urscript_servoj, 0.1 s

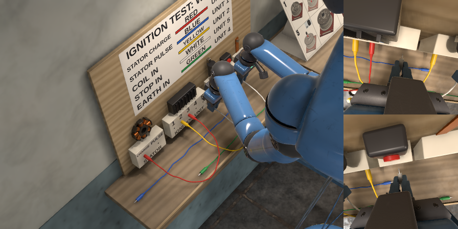R joints 1 16 91 0 -91 0, 592 -221 947, 27 0 -96, 0 -100 0, 11. L joints -31 28 72 -8 -87 30, 591 -50 945, 27 0 -96, -1 -100 0, 11. Torso joints 780. Base. Camera -299 869 2397, 51 -41 -75, -73 -67 -12
servoj([0.0108, 0.2789, 1.5860, 0.0022, -1.5875, -0.0060]) # right
rq_move(226) # right
servoj([-0.5347, 0.4894, 1.2581, -0.1394, -1.5104, 0.5197]) # left
rq_move(226) # left
set_torso([0.780])
set_base([0.000, 0.000, 0.0000])

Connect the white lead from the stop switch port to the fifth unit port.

servoj([0.0101, 0.2828, 1.5732, 0.0016, -1.5777, -0.0030]) # right
rq_move(255) # right
servoj([-0.5330, 0.4941, 1.2450, -0.1400, -1.4992, 0.5207]) # left
rq_move(255) # left
